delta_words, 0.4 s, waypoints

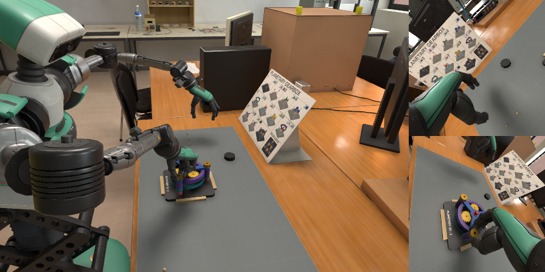R -70 549 723, -1 100 -1, 52 1 85, 15, tips 14 32 124, 24 63 125, 6 61 124, -10 41 58, -22 41 52. L 6 516 1098, 0 100 0, -99 0 11, 67, tips 15 -6 124, 24 -88 125, 6 -87 125, -10 -40 66, -21 -39 60. Base. Camera 1377, 1 49 87, 100 -2 0

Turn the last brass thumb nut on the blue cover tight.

R away 2 cw 43 tipright 1 close 15t506522492i497488496m500492496r499503498l500500500 L right 1 away 1 tipaway 0 close 1t500500500i500500500r500500500l500500500 B500500500
